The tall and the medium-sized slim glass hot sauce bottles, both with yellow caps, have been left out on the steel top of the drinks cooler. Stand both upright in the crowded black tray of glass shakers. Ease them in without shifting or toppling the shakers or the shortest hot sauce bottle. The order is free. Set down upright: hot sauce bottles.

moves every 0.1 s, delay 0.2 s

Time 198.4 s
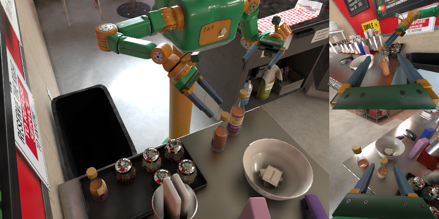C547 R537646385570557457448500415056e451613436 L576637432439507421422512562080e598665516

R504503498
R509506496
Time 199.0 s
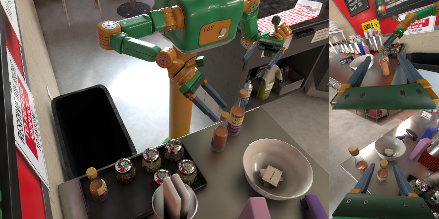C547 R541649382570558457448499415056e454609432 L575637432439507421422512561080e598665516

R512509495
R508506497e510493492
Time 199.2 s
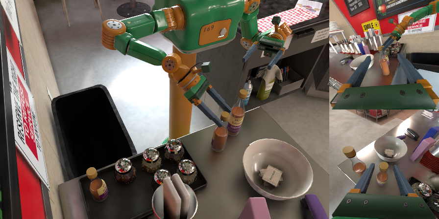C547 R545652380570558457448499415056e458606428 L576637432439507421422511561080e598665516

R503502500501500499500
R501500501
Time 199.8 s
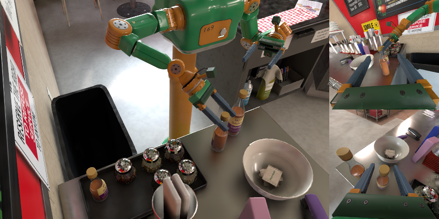C547 R548654378570557458448501415056e463603424 L576637432439507421422512561080e598665516

R500499501500500500460
R500499502500501500474
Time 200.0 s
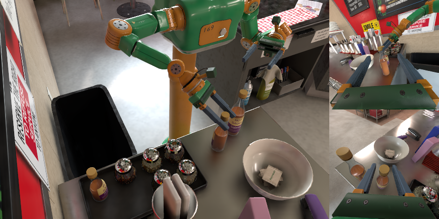C547 R548654378570557457448500415037e463604424 L576637432439507421422512561080e598665516

R500499502
R500499502500500500500
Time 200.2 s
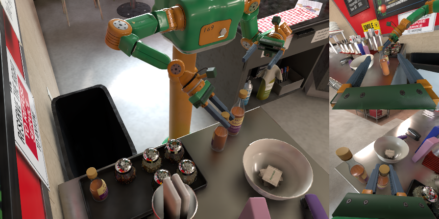C547 R548654378570557457448500415025e463604424 L576637432439507421422512561080e598665516

hold
hold
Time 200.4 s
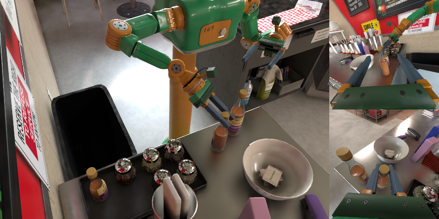C547 R548654378570557457447500415025e462604425 L576637432439507421422512562080e598665516

hold
hold
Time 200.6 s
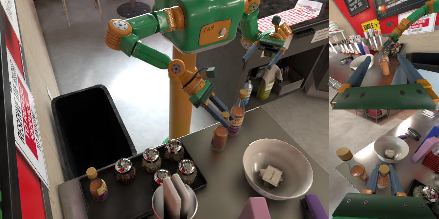C547 R548654378570557457448500415025e462604424 L576637432439507421422512561080e598665516

hold
R499499502
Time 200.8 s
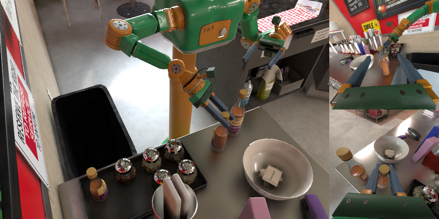C547 R548654378570557457448500415025e462604424 L576637432439507421422512561080e598665516

hold
hold
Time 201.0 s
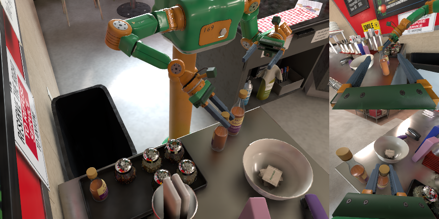C547 R548654378570557457448500415025e462604425 L576637432439507421422512562080e598665516

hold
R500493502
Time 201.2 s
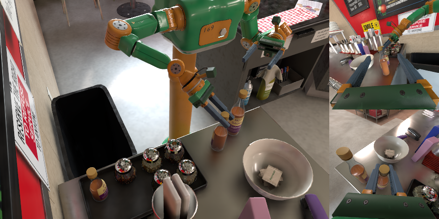C547 R548654378570557457448500415025e462604425 L576637432439507421422512562080e598665516

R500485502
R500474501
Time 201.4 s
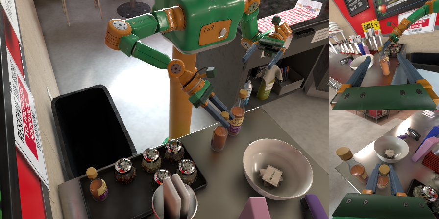C547 R548654378570557457448500415025e462604425 L576637432439507421422512561080e598665516

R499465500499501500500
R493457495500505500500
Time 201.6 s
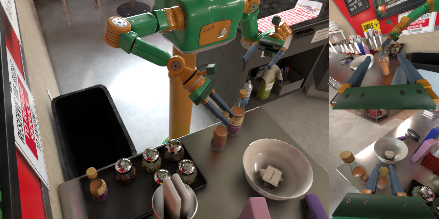C547 R548650378570557457448500415026e462602425 L576637432439507421422512562080e598665516

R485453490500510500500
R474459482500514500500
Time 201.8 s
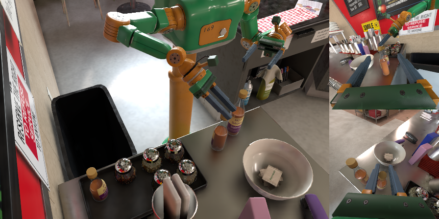C547 R548642378569557456446500416026e462599427 L576637432439507421422512562080e598665516

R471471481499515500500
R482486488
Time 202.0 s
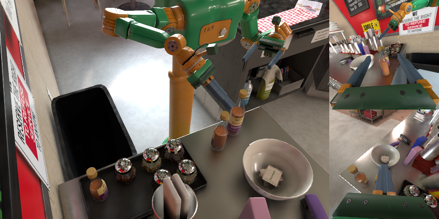C547 R544632376566557451440500420000e460596429 L576637432439507421422512562080e598665516

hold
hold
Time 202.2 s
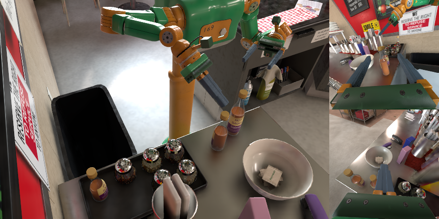C547 R538627372561557445432500426000e459596431 L575637432439507421422512562080e598665515

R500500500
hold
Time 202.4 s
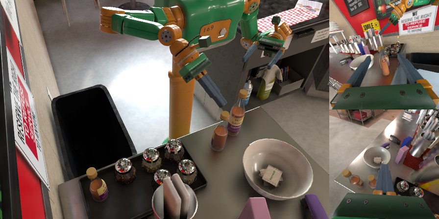C547 R538627371560557444432500427000e458596432 L575637432439507421422512562080e598665515

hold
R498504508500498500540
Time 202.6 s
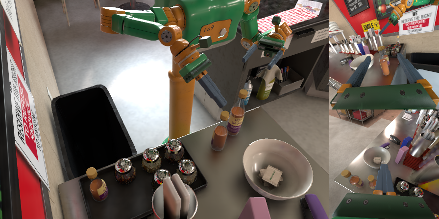C547 R538627371560557444432500427000e458596432 L576637432439507421422511562080e598665515

R495510515500496500540
R492519524500492500540
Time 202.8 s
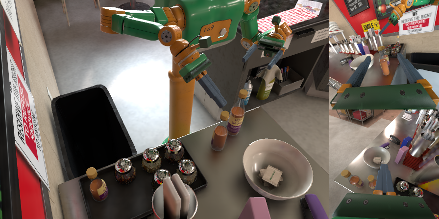C547 R538627371560557444432500427000e458596432 L576637432439507421422512561080e598665516

R492526531500488500533
R497530530500488500500
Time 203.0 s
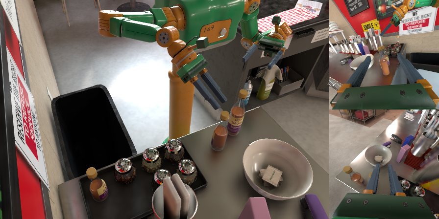C547 R536630374562557446435500424034e456599433 L576637432439507421422511562080e598665516

R503531524500489500500
R508526513
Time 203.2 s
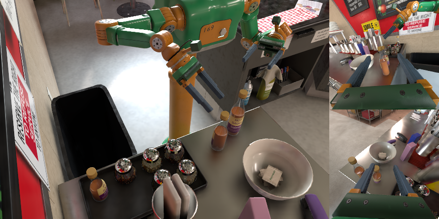C547 R534636381567557452442500419056e452608435 L575637432439507421422512562080e598665515

R510518504501497501500
R507509501
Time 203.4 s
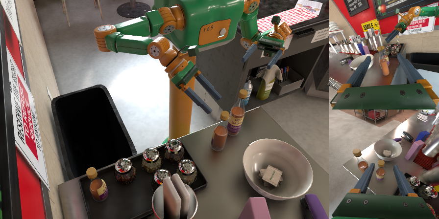C547 R535642385570556456447500415056e450615437 L575637432439507421422512562080e598665515

R503503501
hold
